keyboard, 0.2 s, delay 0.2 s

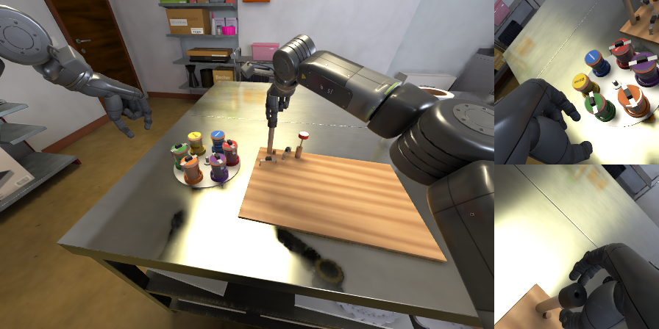R 84 266 544, 0 100 0, -2 0 100, 40, tips 15 20 124, 23 74 125, 6 74 126, -10 40 66, -21 40 59. L -274 216 391, 0 100 -1, -49 -1 -87, 17, tips 14 -24 125, 15 -70 125, 6 -43 74, -10 -41 66, -21 -39 60. Base. Head 0 30. Camera 414, 0 65 76, 100 0 0

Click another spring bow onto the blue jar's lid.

R> x12 thumb 0 8 0 index 0 -7 0 middle 0 -8 0
